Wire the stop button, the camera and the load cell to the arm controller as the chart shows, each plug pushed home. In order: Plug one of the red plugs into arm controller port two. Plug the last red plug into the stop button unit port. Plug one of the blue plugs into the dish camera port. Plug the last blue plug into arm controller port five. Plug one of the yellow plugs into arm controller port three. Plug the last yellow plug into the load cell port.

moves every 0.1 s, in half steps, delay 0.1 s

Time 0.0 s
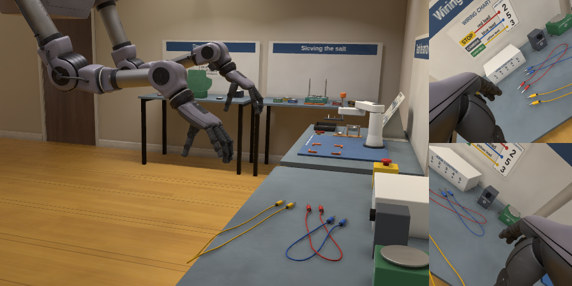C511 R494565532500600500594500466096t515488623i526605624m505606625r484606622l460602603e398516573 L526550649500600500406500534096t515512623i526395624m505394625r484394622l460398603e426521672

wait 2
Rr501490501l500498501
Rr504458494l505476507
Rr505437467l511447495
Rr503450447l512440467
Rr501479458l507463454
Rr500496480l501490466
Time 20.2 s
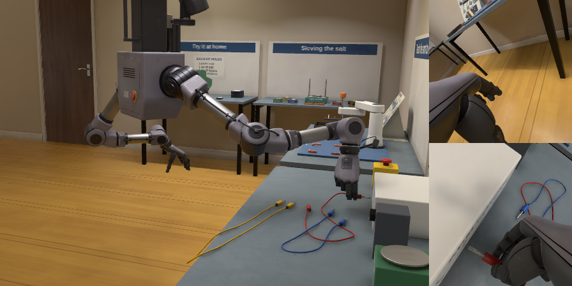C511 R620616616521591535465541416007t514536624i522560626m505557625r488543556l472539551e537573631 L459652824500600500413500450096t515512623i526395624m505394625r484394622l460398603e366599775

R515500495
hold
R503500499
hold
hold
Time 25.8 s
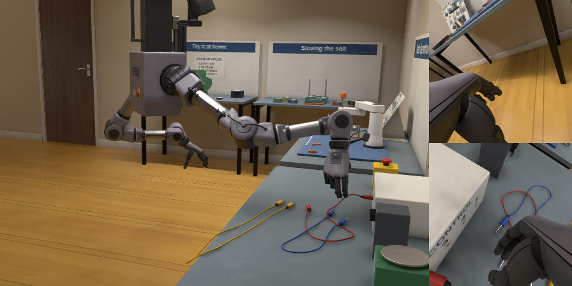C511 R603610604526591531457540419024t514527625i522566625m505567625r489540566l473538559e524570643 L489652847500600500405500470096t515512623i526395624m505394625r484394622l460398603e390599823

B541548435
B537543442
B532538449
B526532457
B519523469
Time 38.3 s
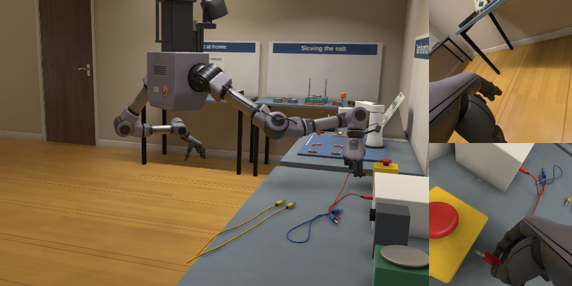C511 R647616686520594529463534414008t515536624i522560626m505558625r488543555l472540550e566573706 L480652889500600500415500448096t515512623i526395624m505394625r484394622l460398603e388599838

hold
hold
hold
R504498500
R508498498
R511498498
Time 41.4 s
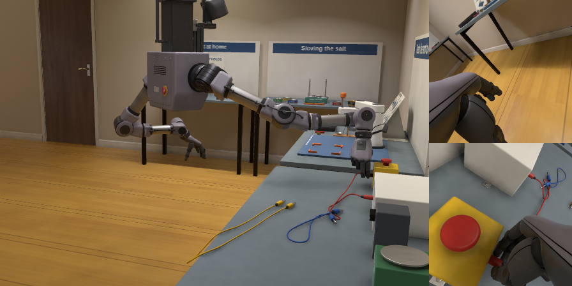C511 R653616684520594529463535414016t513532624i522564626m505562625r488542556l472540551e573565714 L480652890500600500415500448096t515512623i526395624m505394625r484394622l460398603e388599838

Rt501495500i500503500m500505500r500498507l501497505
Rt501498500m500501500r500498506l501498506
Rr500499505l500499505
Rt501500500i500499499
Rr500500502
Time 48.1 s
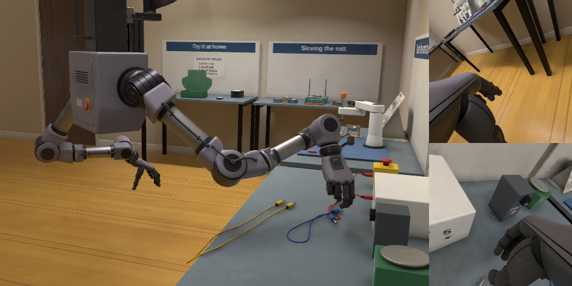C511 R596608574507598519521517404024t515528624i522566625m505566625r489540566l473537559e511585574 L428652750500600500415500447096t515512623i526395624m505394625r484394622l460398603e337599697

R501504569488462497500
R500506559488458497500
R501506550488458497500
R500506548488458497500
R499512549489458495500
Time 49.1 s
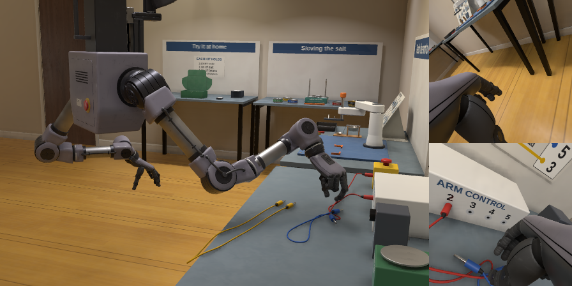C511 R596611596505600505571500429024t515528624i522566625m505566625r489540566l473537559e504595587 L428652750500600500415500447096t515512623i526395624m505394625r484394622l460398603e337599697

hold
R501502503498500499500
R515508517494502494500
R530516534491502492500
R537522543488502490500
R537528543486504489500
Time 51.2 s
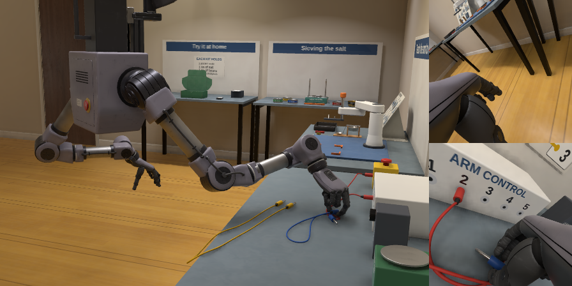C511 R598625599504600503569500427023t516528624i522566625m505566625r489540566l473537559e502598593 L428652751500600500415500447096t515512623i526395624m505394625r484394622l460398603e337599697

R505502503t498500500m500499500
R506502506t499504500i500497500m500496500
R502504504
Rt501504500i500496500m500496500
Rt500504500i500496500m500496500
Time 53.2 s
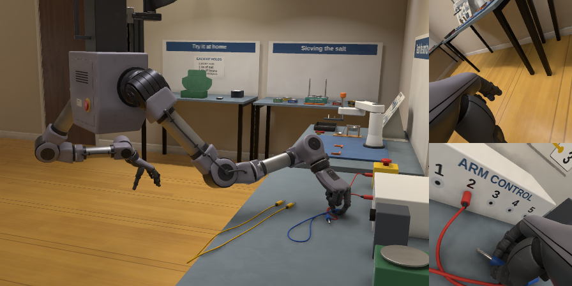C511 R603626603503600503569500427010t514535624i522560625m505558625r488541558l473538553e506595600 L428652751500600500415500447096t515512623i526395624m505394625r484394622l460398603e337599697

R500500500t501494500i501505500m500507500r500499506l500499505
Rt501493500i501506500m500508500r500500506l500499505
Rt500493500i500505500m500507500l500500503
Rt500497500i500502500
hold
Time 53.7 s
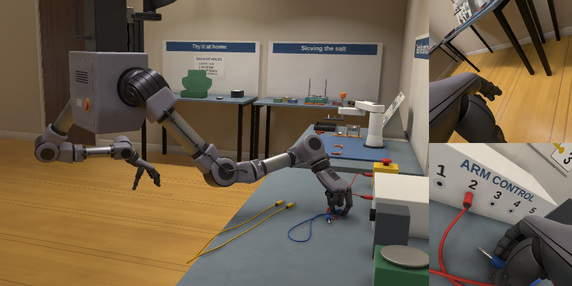C511 R603626603503600503569500427024t515527624i522567625m505567625r489540566l473537559e506595600 L428652750500600500415500447096t515512623i526395624m505394625r484394622l460398603e337599697

Rm500499500
hold
Rt500503500i500499500m500499500
Rt501509498i500496499m500498499r500500498l500500498
Rt501513497i499494499m500495499r500500497
R498500499t500497501i500501501m500500501r500500501l500500501
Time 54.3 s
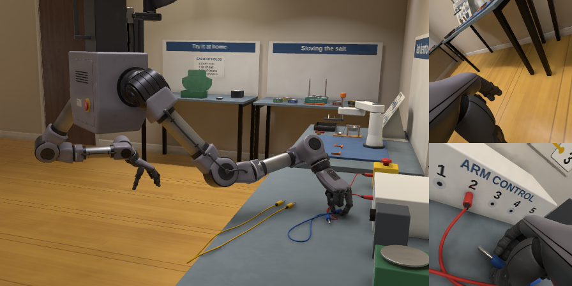C511 R603626603503600503569500427014t516535622i522563624m505564624r489540564l473538558e506595600 L428652750500600500415500447096t515512623i526395624m505394625r484394622l460398603e337599697

R490500489505506496500i500503501r500500502
R485500479507512493500i500502500m500501501
R488502482505510496500t500498500m500496500
R494504494m500495500
Rm500496500
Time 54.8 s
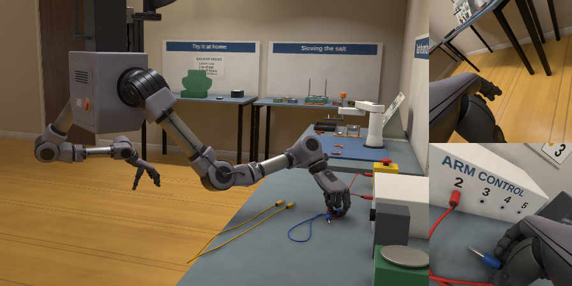C511 R601626600507600506564500423021t515528624i522566625m505562625r489540566l473538560e504596595 L428652750500600500415500447096t515512623i526395624m505394625r484394622l460398603e337599697

Ri500501500m500496500
Rt500499500m500496500
Rm500496500
Ri500501500m500496500
Rm500496500
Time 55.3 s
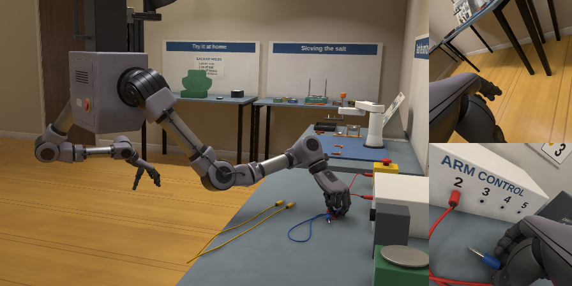C511 R601626600507600506564500423019t515528624i522567625m505556625r489540566l473538560e504596595 L428652750500600500415500447096t515512623i526395624m505394625r484394622l460398603e337599697

Rm500496500
Ri500501500m500496500
Rt500504500i500499500m500501500l500500499
Rt501512497i500495499m500498498r500500498l500500498
Rt501515496i499493498m500496497r500500497l500500498
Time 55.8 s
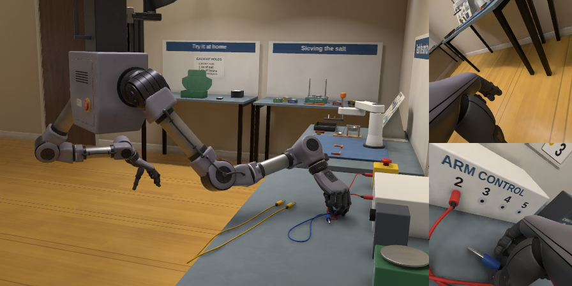C511 R601626600507600506564500423014t515530624i522566625m505553624r489540566l473538559e504596596 L428652750500600500415500447096t515512623i526395624m505394625r484394622l460398603e337599697

R500500500t500509498i500496499m500500499r500500498
R500498500t499499500i500501501m500507501r500500501l500500501
R500494504499504502500t499494501i500504501m500512501r500500502
R498492506498506503500t499493501i500503501m500511501
R500494504498506503500
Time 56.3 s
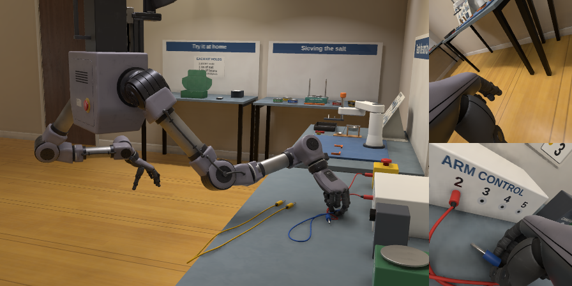C511 R600625601506600505562501422021t515529624i522565625m505564625r489540566l473538559e505596597 L428652750500600500415500447096t515512623i526395624m505394625r484394622l460398603e337599697

Rt500498501
R500500500
Rm500499500
hold
R505502496498502499500
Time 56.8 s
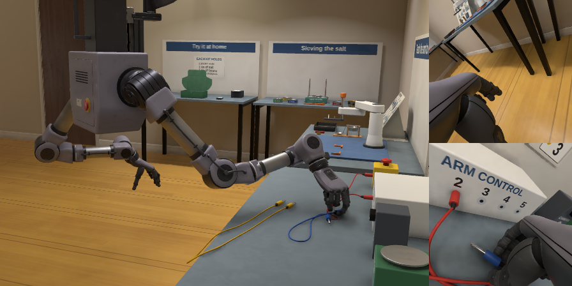C511 R600625601505600505561501421024t515527625i522566625m505566625r489540566l473538559e505595598 L428652750500600500415500447096t515512623i526395624m505394625r484394622l460398603e337599697

R507504493497506501500t500503500i500498500m500499500
R504506493t500506500i500495500m500496500
R502506497t500506500m500495500
Rt500506500i500495500m500495500
R498504499t500506499i500495500m500495500
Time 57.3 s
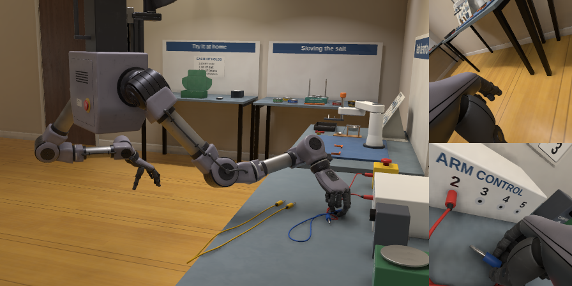C511 R601626600505600503559500419015t515531625i522561625m505561625r489540566l473538559e506594599 L428652750500600500415500447096t515512623i526395624m505394625r484394622l460398603e337599697

Rt500507499i500495500m500495500
Rt500502499i500500499m500495500
Ri500500499m500495500
Rt501508498i500495499m500499499
Rt502516495i499491498m500497497r500500498l500500498
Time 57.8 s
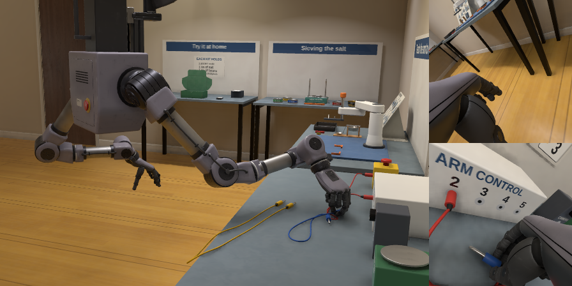C511 R602626600505600503559500419010t515532625i522559625m505556625r489540566l473538559e506594599 L428652750500600500415500447096t515512623i526395624m505394625r484394622l460398603e337599697

Rt502523492i499489497m500494496r500500497
Rt502523492i499488496m500492496l500500497
Rr500500497
Rr500500497l500500498
R496498495500502500500l500500498
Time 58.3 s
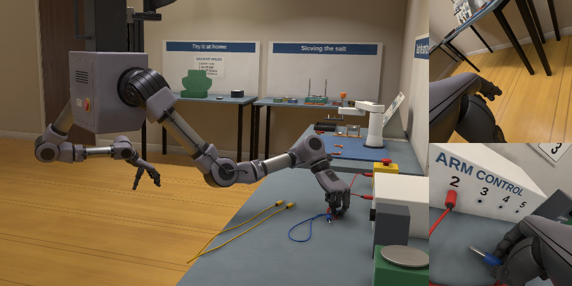C511 R601626600505600503559500419008t514535624i521559626m505556625r489540561l473538556e506595599 L428652750500600500415500447096t515512623i526395624m505394625r484394622l460398603e337599697

R486472474500510500500r500500497l500500498
R477444447503520499500
R470442424504528500500r500501497l500501498
R464454412504530500500
R458466406504532500500
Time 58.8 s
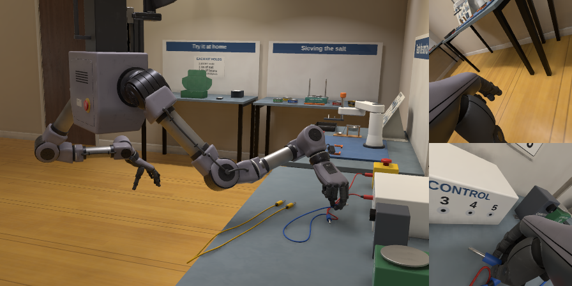C511 R595615585507600505543502410008t514535624i521559626m505557625r488541557l473538553e506593585 L428652750500600500415500447096t515512623i526395624m505394625r484394622l460398603e336599697

R457474404504532500500m500491496r500501499l500501499
R461478406504528500500
R465482411504522500500
R465486413504522500500r500501499l500501499
R469488418504526500500
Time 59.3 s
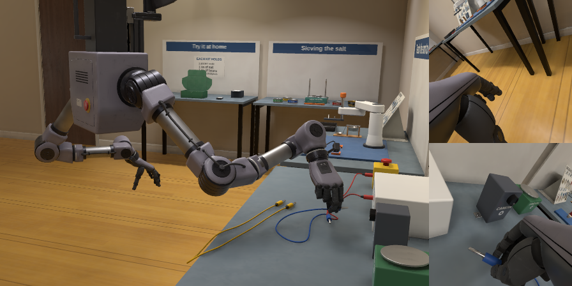C511 R585610561509599507519505402008t514535624i521559626m505557625r488542556l472540552e501584555 L428652750500600500415500447096t515512623i526395624m505394625r484394622l460398603e336599697

R471490419503530502500
R474492419502534504500
R480498420502532504500
R487502428503526502500
R494502453502516501500
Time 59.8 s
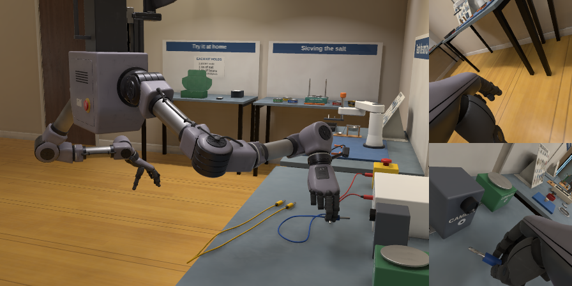C511 R578609539509599507490508401008t514535624i521559626m505557625r488543555l472540551e498562535 L428652750500600500415500447096t515512623i526395624m505394625r484394622l460398603e336599697

hold
R499500502
hold
hold
hold
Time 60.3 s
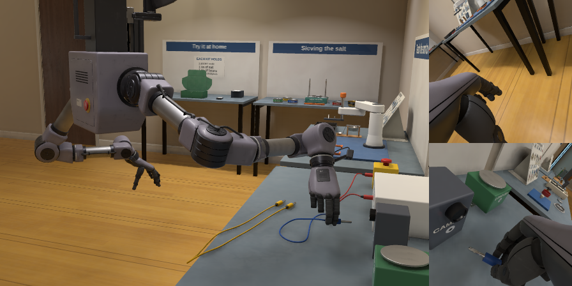C511 R578609537509599507488508401008t514535624i521559626m505557625r488543555l472540551e498560534 L428652750500600500415500447096t515512623i526395624m505394625r484394622l460398603e337599697

B494495504
B485488509
B481484511
B486489507
hold
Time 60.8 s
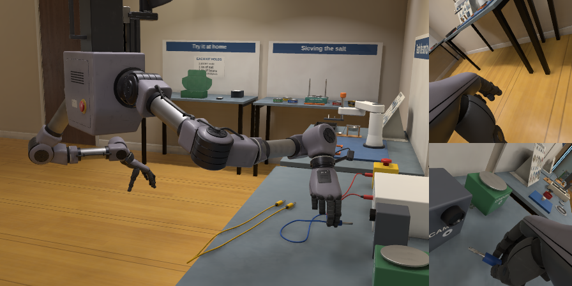C511 R578609532509599507490507401008t514535624i521559626m505557625r488543555l472540551e498560528 L422653741500600499417500444096t515512623i526395624m505394625r484394622l460398603e333599687

hold
hold
hold
hold
hold
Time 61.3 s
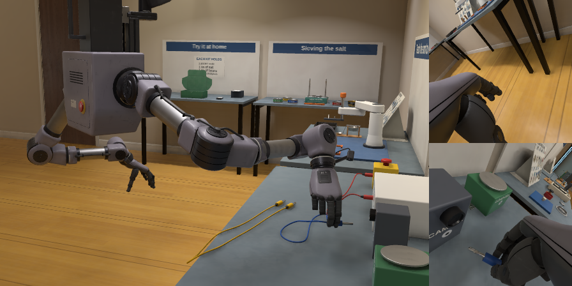C511 R578609534509599507491508401008t514535624i521559626m505557625r488543555l472540551e498560528 L422652743500600500417500444096t515512623i526395624m505394625r484394622l460398603e333599688

hold
hold
hold
R513512499498512499500
R524526499499522497500
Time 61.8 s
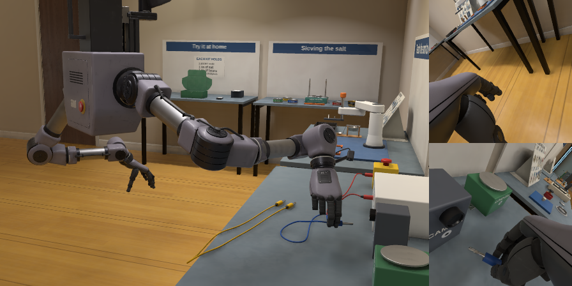C511 R579609533510599506487507401008t514535624i521559626m505557625r488543555l472540551e498565532 L422652743500600500417500444096t515512623i526395624m505394625r484394622l460398603e333599688

R528532508501526498500
R531528503498528499500
R535522501497528498500
R538516501497526498500
R531508501497516498500
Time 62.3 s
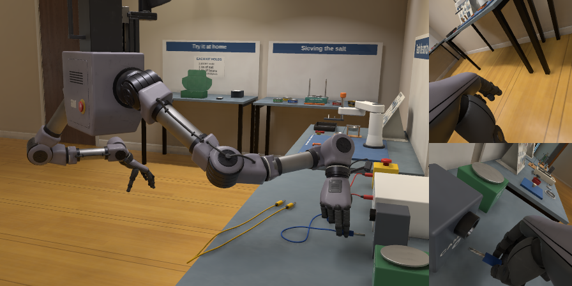C511 R588616534512599504463508407008t514535624i521559626m505557625r488543555l472540551e510578557 L422652743500600500417500444096t515512623i526395624m505394625r484394622l460398603e333599687

R521502497
R516500494
R515500495
R511500498
hold
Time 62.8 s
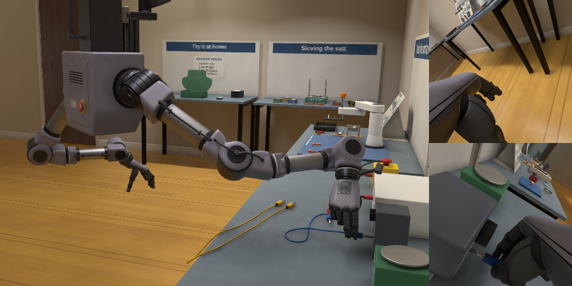C511 R593616533513599503461507408008t514535624i521559626m505557625r488543555l472540551e515576563 L422652743500600500417500444096t515512623i526395624m505394625r484394622l460398603e333599688

hold
hold
hold
R506498499
R508498498
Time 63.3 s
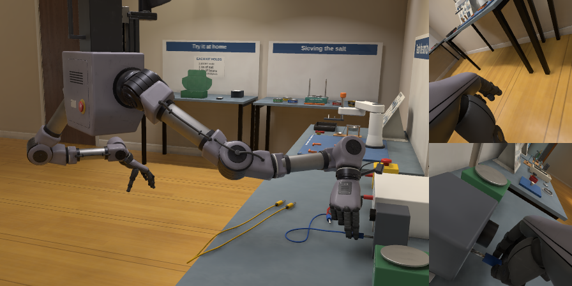C511 R593616533513599502461507408008t514535624i521559626m505557625r488543555l472540551e515575564 L422652743500600500417500444096t515512623i526395624m505394625r484394622l460398603e333599688

R511498498
R511498498
R514498497
R517496496499498497500
R517494496
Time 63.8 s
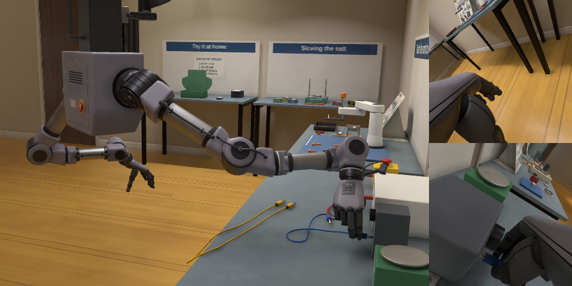C511 R596616532513599502462507408008t513535624i521559626m505557625r488543555l472540551e518573567 L422652743500600500417500444096t515512623i526395624m505394625r484394622l460398603e333599688

R514494497
R517494496500500496500
R522492495
R523492494
R526492493
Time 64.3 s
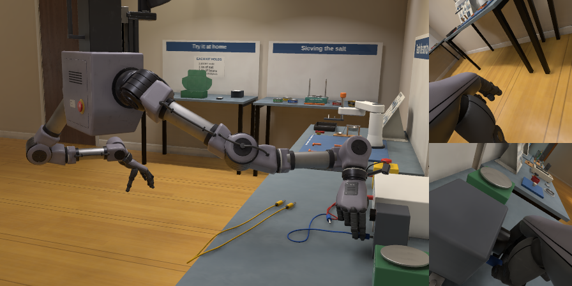C511 R597616531513599503461508408008t513535624i521559626m505557625r488543555l472540551e521570570 L421652743500600500417500444096t515512623i526395624m505394625r484394622l460398603e333599688

R523492494
R522492495
hold
R518490497
hold
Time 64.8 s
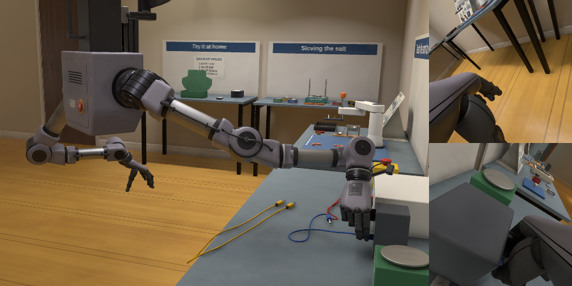C511 R599616531513599503461508408008t512535624i521559626m505557625r488543555l472540551e524566573 L421652743500600500417500444096t515512623i526395624m505394625r484394622l460398603e333599688

hold
R509494497499498497500t503513496i499492497m500494497
R502498497500500500500t500502500i500499500m500499500
R501500498t500499500i500501500m500501500
R500500500
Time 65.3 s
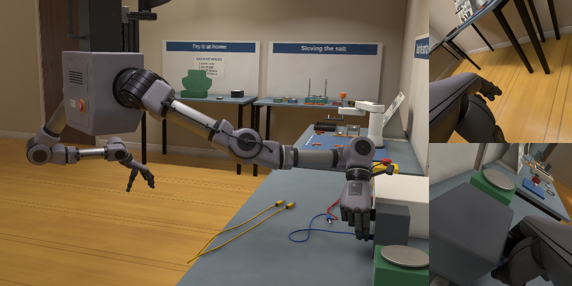C511 R599616531512599503461507408010t512534625i522560626m505558625r488543555l472540551e522568572 L422652743500600500417500444096t515512623i526395624m505394625r484394622l460398603e333599688

Ri500501500m500501500
Rt500500499i500501500m500501500
Rt500496500i500504500m500504500
Rt501493499i501506499m500509499r500498504l500499503
Rt502494500r500499505l501498505
Rt502497500i500502499m500504500r500499505l501498506
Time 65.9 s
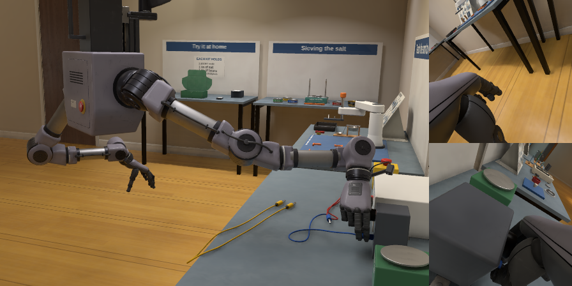C511 R599616531513599503461508408022t513528624i522565626m505565625r488542558l472539553e522568571 L422652743500600500417500444096t515512623i526395624m505394625r484394622l460398603e333599688

R497498501t501503501i500497500m500499501r500499507l500499506
R489484502t501503500i500499500m500500501
R481472504500498500500t501510498i500496499m500497499r500499503l500500501
R476470511500492500500t500501500i500499500m500497500r500500501l500500501
R476474518500484500500t500504499i500498500m500497499l500499500
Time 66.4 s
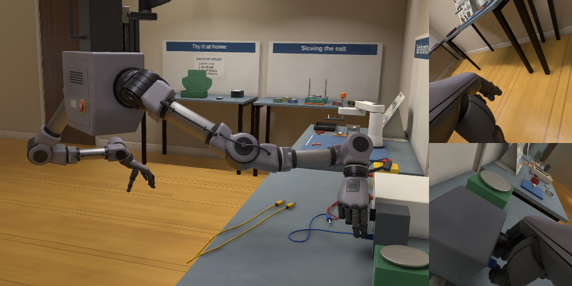C511 R596612532513599503462507408016t515533624i522563625m505565625r489540565l473538559e517573565 L422652743500600500417500444096t515512623i526395624m505394625r484394622l460398603e333599688

R478482526499472502500t501509497i500496499m500495498r500500498l500500498
R482486531499462502500t500499500i500501500m500499500r500500501l500499500
R486490534499454502500t500495501i500501500m500501501l500500501
R488492537499448502500i500502501
R491494540499448502500
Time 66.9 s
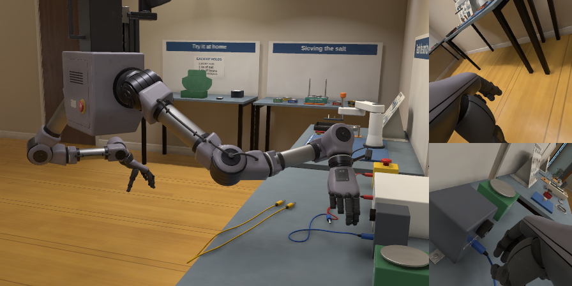C511 R591608540511599505494505400015t515533624i522563625m505563625r489540566l473537559e506578551 L422652743500600500417500444096t515512623i526395624m505394625r484394622l460398603e333599688

R492496542498448499500
R493498543498448499500
R495500542499448502500
R498500544499446502500
R499500542500446500500
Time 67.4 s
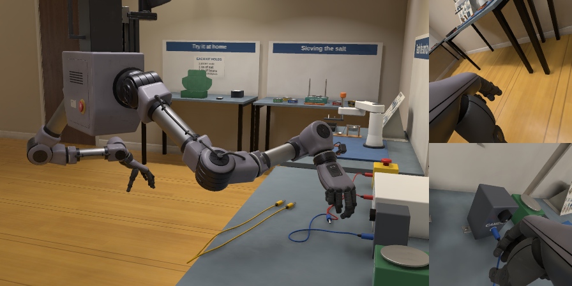C511 R589608551508599507542503409018t515531624i522563625m505563625r489540566l473537560e499575539 L422652743500600500417500444096t515512623i526395624m505394625r484394622l460398603e333599688

R499502542500448500500
R499502542498448499500
R501504543498448499500
R501504543500448500500
R502506542500446500500
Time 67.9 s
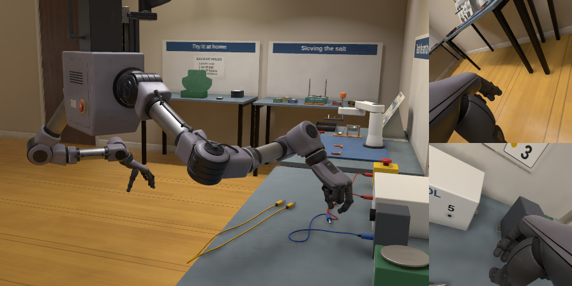C511 R588608563504600507580501440018t515531624i522563625m505563625r489540566l473537560e495567530 L422652743500600500417500444096t515512623i526395624m505394625r484394622l460398603e333599688

R503506540498448499500
R503510540498448499500
R502512537501452498500
R503508521501470498500
R503502507
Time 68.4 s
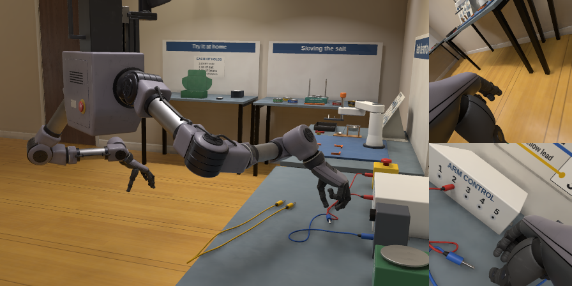C511 R588611573501600507598500482018t515531624i522563625m505563625r489540566l473537560e494563527 L422652743500600500417500444096t515512623i526395624m505394625r484394622l460398603e333599688

hold
hold
R506518516
R510538533503500499500
R506552539
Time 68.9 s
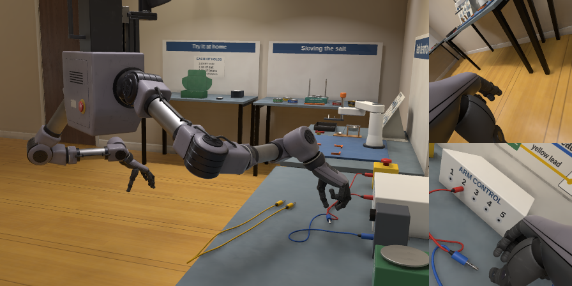C511 R589613575501600508599500484018t515531624i522563625m505563625r489540566l473537560e493575534 L422652743500600500417500444096t515512623i526395624m505394625r484394622l460398603e333599687

R504552527
R502546511
R502536501i500498500m500499500
R500524500t500504500i500495500m500495500
R500512500
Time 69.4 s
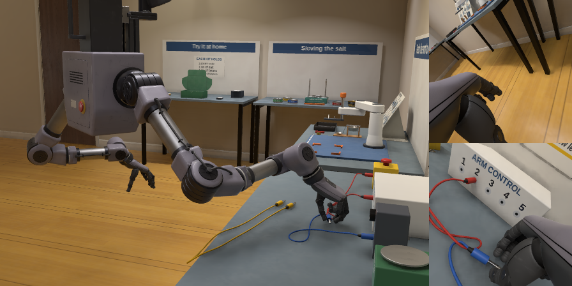C511 R590625580501600508599500484017t515531624i522562625m505563625r489540566l473537560e491587544 L422652743500600500417500444096t515512623i526395624m505394625r484394622l460398603e333599688

R500504500i500495500m500495500
Rt500503500i500495500m500496500
Rt500503501i500495500m500496501
Ri499494500m500496501
Rt499500500i500497500m500496500
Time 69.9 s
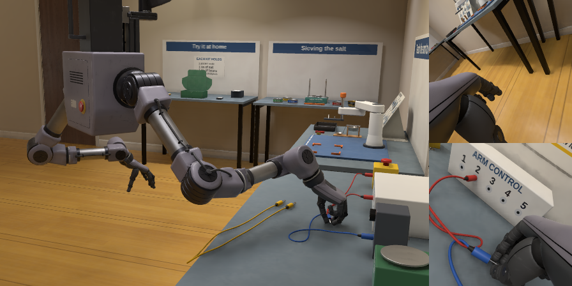C511 R591626580502600508599499484005t515536625i521555626m505555625r489540566l473537560e491587544 L422652743500600500417500444096t515512623i526395624m505394625r484394622l460398603e333599688

Rt500503499i500498499m500499499
Rt501509497i500496498m500498498r500500498l500500499
Rt502515495i500495497m500497498r500500497l500500497
Rt502515495i499493497m500495498
Rr500500497l500500497
